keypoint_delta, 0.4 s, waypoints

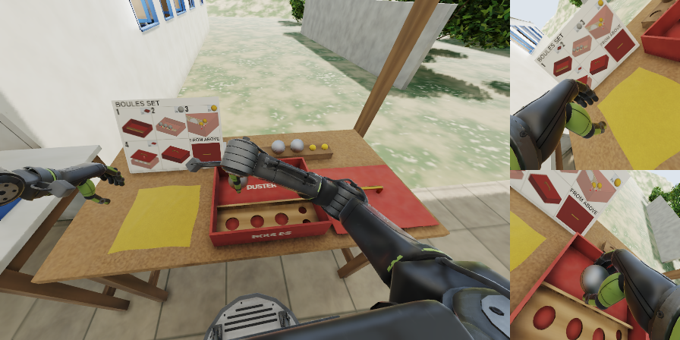R -53 425 358, 1 100 1, -10 -1 99, 55, tips 16 13 125, 22 83 125, 4 82 125, -12 74 122, -27 77 110. L -421 407 303, 3 99 11, -12 11 -99, 46, tips 15 -17 124, 21 -77 126, 4 -77 125, -12 -78 122, -28 -80 109. Base. Head -9 46. Camera 560, 0 72 69, 100 0 0

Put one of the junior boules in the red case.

R476518416497500512500501483t502534492i498478497m500487498r500499500l500500500 L500500500500499505499500496t500500500i500500500m500500500r500500500l500500500
